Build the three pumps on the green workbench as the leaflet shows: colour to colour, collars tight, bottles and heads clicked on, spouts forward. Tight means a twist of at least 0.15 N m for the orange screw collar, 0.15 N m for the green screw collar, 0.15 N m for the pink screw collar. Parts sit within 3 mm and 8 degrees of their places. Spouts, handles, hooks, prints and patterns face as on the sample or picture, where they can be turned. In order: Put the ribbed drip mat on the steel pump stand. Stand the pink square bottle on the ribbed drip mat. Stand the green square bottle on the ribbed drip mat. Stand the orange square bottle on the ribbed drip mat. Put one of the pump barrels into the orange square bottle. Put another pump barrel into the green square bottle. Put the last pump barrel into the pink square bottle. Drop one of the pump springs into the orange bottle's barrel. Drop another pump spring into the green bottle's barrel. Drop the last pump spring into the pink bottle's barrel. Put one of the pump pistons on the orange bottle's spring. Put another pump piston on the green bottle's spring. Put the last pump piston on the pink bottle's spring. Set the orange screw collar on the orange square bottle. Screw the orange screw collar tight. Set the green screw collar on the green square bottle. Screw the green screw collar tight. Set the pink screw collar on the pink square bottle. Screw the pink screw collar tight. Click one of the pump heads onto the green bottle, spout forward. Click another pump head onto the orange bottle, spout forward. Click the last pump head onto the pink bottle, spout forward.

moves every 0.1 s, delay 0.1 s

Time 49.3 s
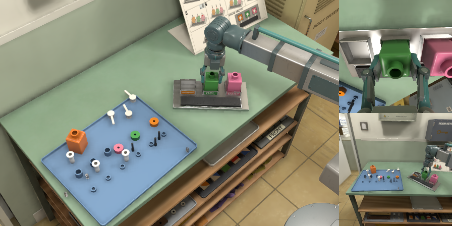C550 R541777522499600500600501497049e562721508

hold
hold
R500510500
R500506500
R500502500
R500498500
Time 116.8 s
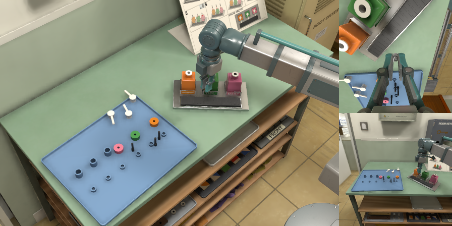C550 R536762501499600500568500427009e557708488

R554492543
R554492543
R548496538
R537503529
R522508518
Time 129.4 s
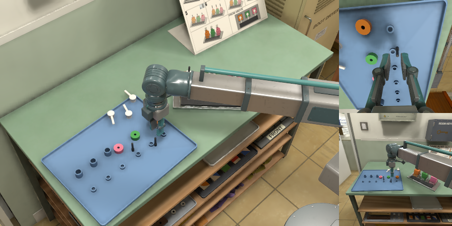C550 R491774459500600500568500426020e516717456

hold
hold
hold
R500508500
R500516500
R500522500
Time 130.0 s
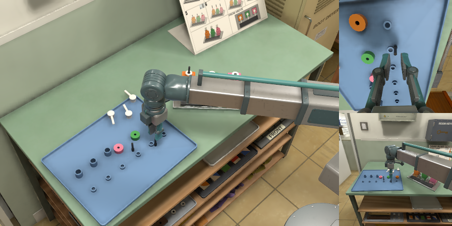C550 R490776458500600500568500426020e515719454

R500523500
R500517500
R500511500
R500506500
hold
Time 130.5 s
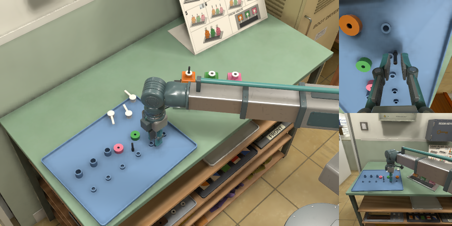C550 R490784458500600500568500426020e515726454

hold
R500500500500500500486
hold
hold
hold
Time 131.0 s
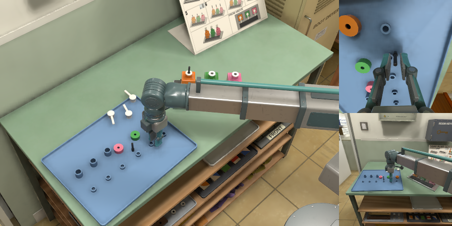C550 R490785458500600500568500426014e515727454

hold
hold
R500498501
R501488501500500500497
R503477504
R514471517
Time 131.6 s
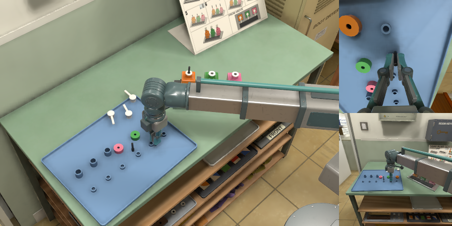C550 R490784458500600500568500427006e515726454

R525471532
R535475544
R539480549
R541482552
R542483553
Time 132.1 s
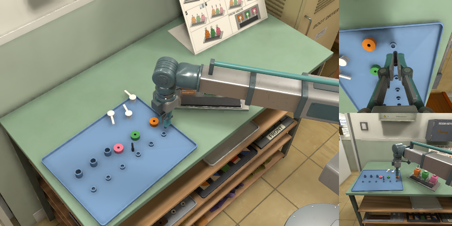C550 R502772473500600500568500426006e528715469

R542483553
R542484552
R541484552
R542484553
R541483553
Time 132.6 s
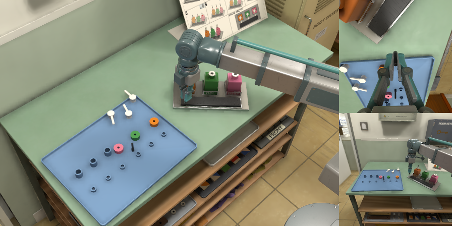C550 R518765493500600499568500427006e541710484

R542483553
R541483552
R540486550
R532493540
R522502527
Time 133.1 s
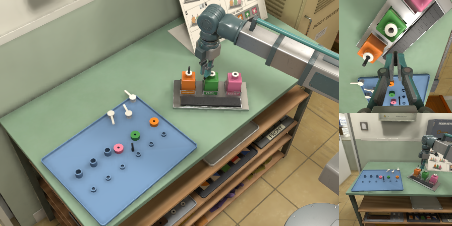C550 R535758515500600500568500426006e557704502

R511506514
hold
hold
hold
hold
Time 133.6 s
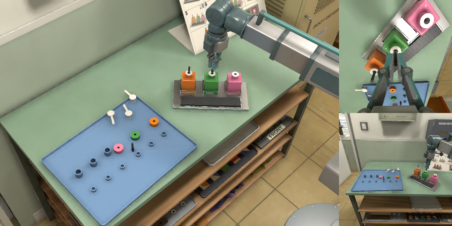C550 R541759522500600500568500427006e561705508

R500501499
R500503499
R500504499499500500500
R500504500
R500504500
R500505500
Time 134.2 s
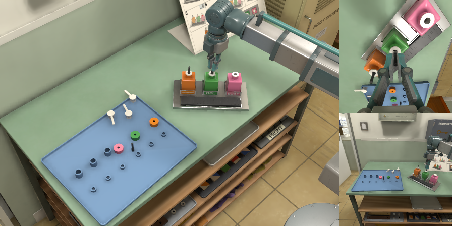C550 R541760522500600499568499427006e561706508

R500507500
R500509500
R500511500
R500511500
R500508500
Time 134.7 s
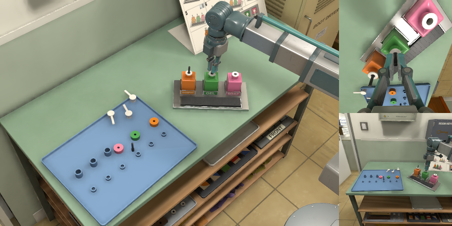C550 R541764522500600499568499427006e561709508

R500505500
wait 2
R500502500
R500501500500500500511
R500500500
hold
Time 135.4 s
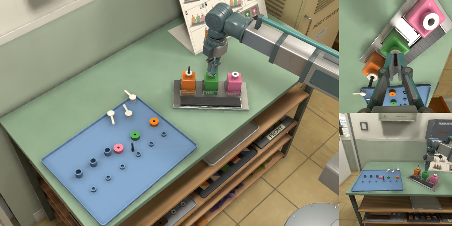C550 R541764522500600499568499427009e561709508

hold
R500498500
R500489500
R499478499
R492468491
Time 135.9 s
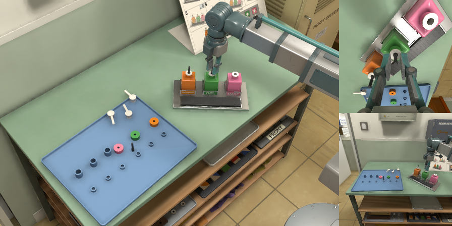C550 R541761522500600499568500426017e561707508

R482467482
R470480470
R461496462
R456509456
R454514454
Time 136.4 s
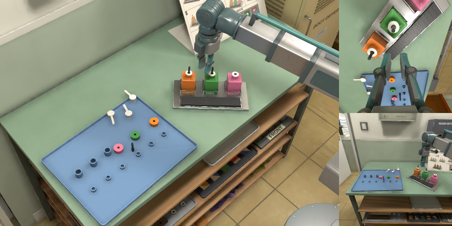C550 R531754512500600499568500427017e554700501

R453515453500500500500
R453515453500500500503
R453515453
R454514453
R454515453
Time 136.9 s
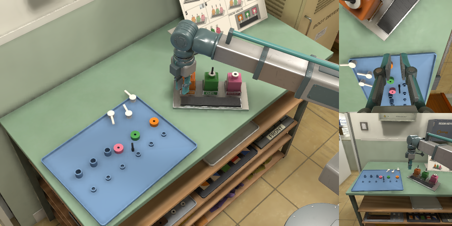C550 R509761490500600500568500426020e532706482

R454515453
R453515453
R453514454
R453515454
R454515454
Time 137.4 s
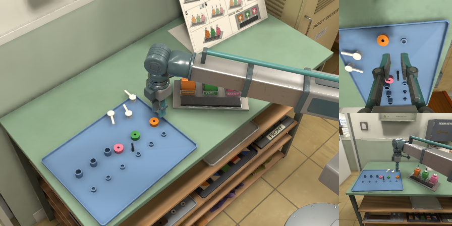C550 R491766472500600500568500426020e517710469

R454515453
R456515455500500501500
R465516464
R475517476
R487512487
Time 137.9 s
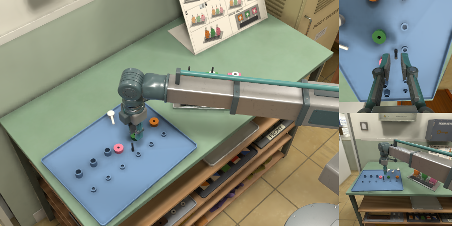C550 R474773454500600500568500426020e500716453

R494506495500500500500
R499502498
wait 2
R500500500
R500504500
R499512500
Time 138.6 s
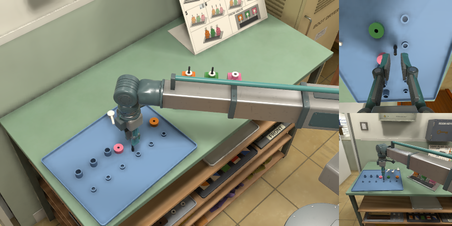C550 R471775452500600500568500426020e496719450

R499519500
R500523500
R500521500
R500515500
hold
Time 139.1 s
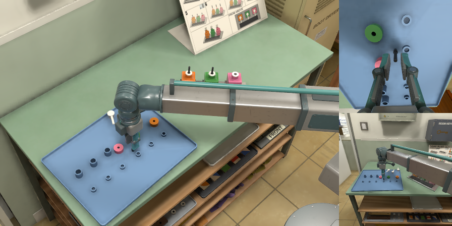C550 R471782452500600500568500426020e496725450

R500504500
hold
R500500500500500500486
hold
hold
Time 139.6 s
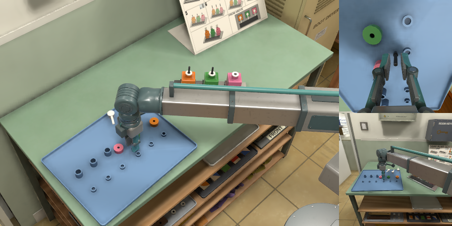C550 R471784452500600500568500426020e496727450

hold
hold
hold
R503494501
R506484504500500500497
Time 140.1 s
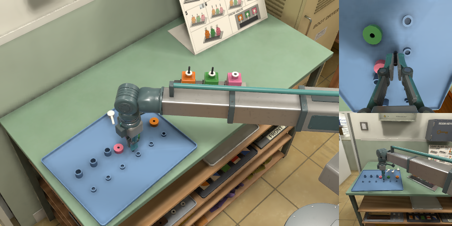C550 R471784452500600500568500426006e496727450

R518478513
R533478526
R547482536
R554484542
R557486542
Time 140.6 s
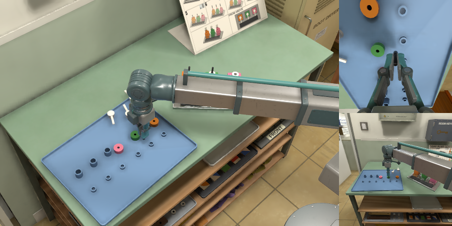C550 R483776461500600500568500426006e505720456

R557486543
R557486543
R556485543
R556486542
R556486542
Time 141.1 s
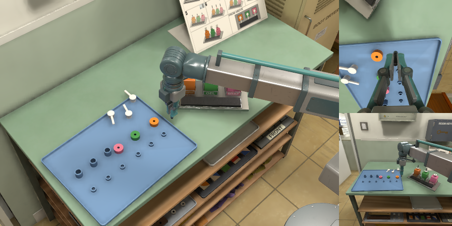C550 R509770481500600500568500426006e533714474

R557486543
R557485543
R557486543
R556486543
R556486543
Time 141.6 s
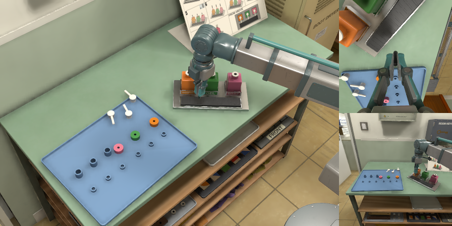C550 R530764497500600500568500426006e551710485

R556485543
R556486542
R556486542
R550490537
R538499528
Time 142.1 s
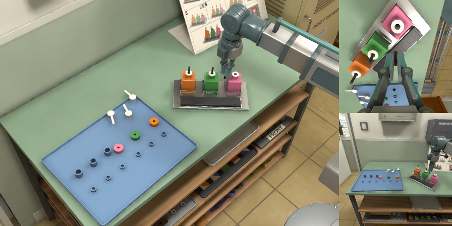C550 R554758515499600500568500426006e572705500

R523505518
R511506509
hold
hold
hold
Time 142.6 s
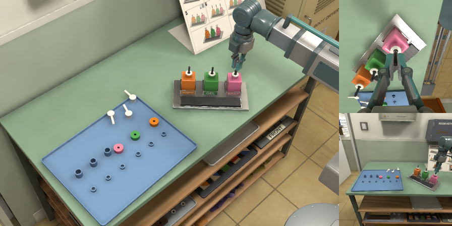C550 R562759521500600500568500426006e581705506

hold
R500501499
R500502499501500501500
R500503499
R500504500
R500504500
R500505500
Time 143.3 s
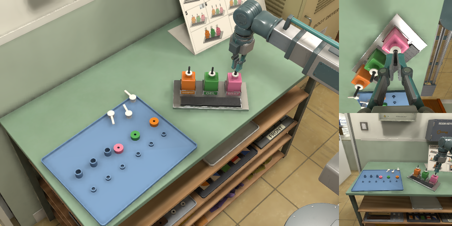C550 R562760521499600501568501426006e582706505

R500507500
R500509500
R500511500
R500511500
R500508500
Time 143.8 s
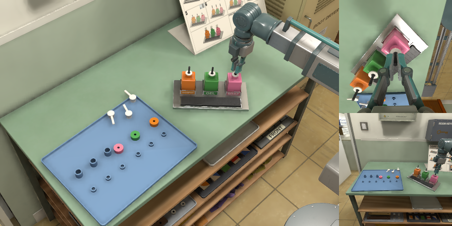C550 R562763521499600501568501426006e582708505

hold
hold
R500502500
R500501500500500500511
hold
hold
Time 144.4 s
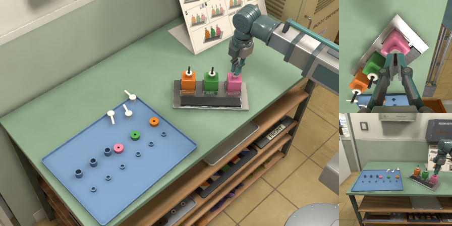C550 R562764521499600501568502426006e582709505

R500500500
R500497500
R500488500
R498478499
R489470494499497500500
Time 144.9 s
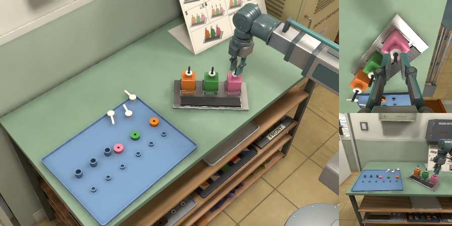C550 R562761521499600501568502426017e582707505

R478470488500494500506
R464485481500491500500
R453502475500488500509
R447516472499487500500
R445521471499486500505
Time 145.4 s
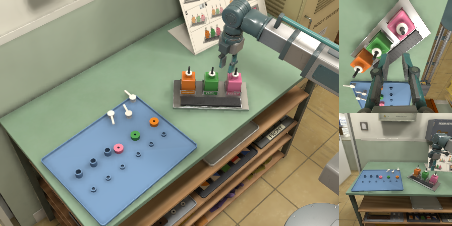C550 R547756513499600501577501436026e569703499

R444522471500486500500
R445522470500486500504
R444522470500486500500
R445523470500486500503
R444523470500486500500
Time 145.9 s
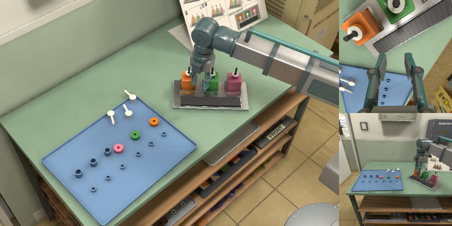C550 R526765502500600501587501451036e551709492

R444522470500486500504
R445522470499486500500
R445522470499485500503
R445522470499486500500
R447522471500486500500
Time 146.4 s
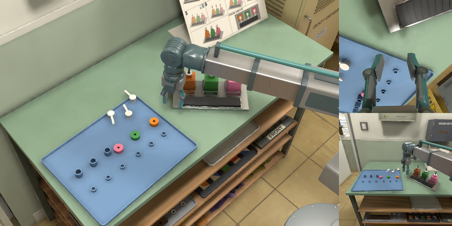C550 R503774489500600500595500470045e529717482

R458521477500489501500
R471521485500492501500
R485514492
hold
hold
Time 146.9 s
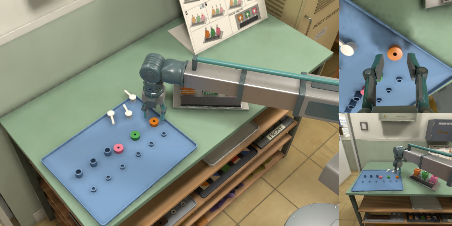C550 R488782482500600500599500483045e513725475

hold
hold
R500507500
R500514500
R500518500
R500517500
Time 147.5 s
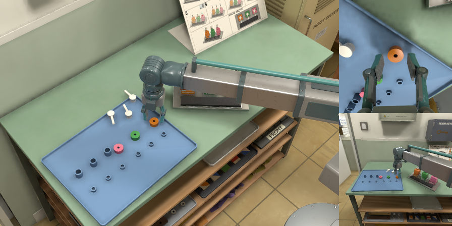C550 R489785482500600500599500483045e513726475

R500513500
R500509500
hold
hold
hold
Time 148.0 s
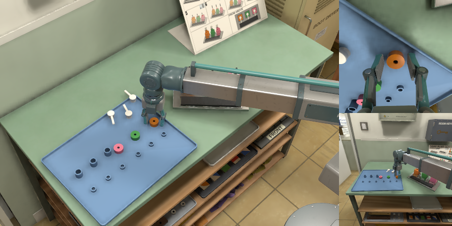C550 R488790482500600500599500483045e513731475

R500500500500500500481
hold
hold
hold
hold
hold
